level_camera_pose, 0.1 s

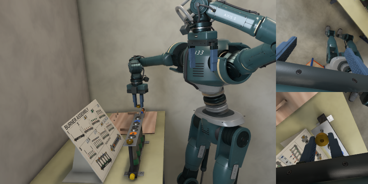R -29 405 1345, 0 100 0, 89 0 -45, 28. L 221 140 894, 0 100 0, -39 0 92, 110. Base. Camera 615, -2 24 97, 100 8 0
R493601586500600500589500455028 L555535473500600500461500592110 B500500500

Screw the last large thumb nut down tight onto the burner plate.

R493602586500600500589500455000 L555535474
